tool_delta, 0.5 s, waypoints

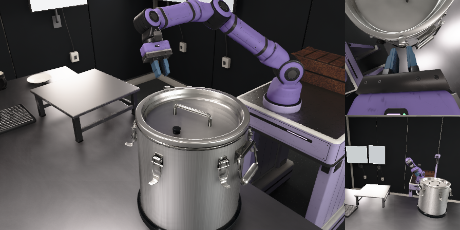R -36 432 1043, 28 78 -57, -90 1 -44, 21. Camera 850, 0 50 87, 100 0 0

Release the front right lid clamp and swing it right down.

R525499549500499499500
